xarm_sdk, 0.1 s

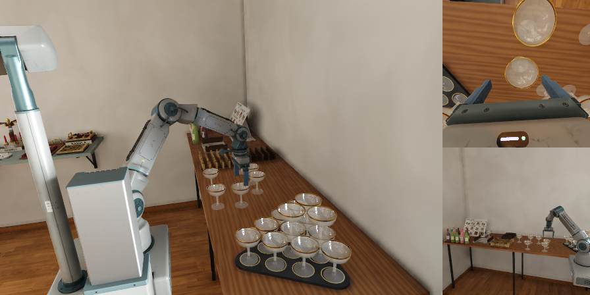R 377 -485 152, 0 1 -100, 99 12 0, 110. Base. Camera -855 -195 729, 94 -15 -31, -18 -98 -6
arm.set_servo_cartesian([376.6, -484.7, 151.9, 179.7, -0.4, 96.9])
arm.set_gripper_position(850)
base.move(0.0, 0.0, 0.0)

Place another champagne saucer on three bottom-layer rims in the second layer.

arm.set_servo_cartesian([388.5, -483.6, 136.8, 179.5, -0.3, 96.9])
